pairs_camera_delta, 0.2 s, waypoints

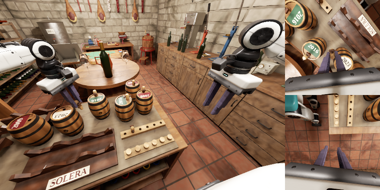R 286 52 398, 0 78 63, -16 -62 77, 38. L -334 41 483, -1 72 69, -30 66 -69, 19. Base. Head -19 39. Camera 560, 0 -78 -63

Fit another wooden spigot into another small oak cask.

R: position x=+0 y=+0 z=+0 | L: position x=-42 y=-19 z=-18 rotation rx=+2.2 ry=+16.4 rz=+18.7 grip=-19 | base forward=+0 left=+0 turn_left=+0.0
